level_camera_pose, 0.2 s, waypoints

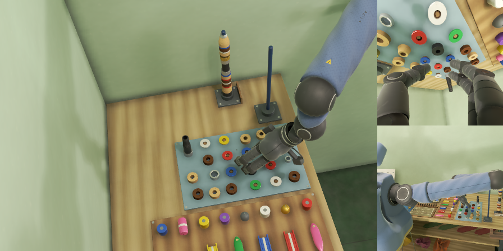R 56 1145 731, -52 82 23, -61 -17 -77, 43, tips 0 -34 177, 15 31 178, -15 31 178. Base. Camera 1220, -9 80 60, 99 11 0
R514786433448582523439483423043t500500500i500500500m500500500 B500500500

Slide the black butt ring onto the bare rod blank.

R514792432448582523439483423043i500501499m500501499
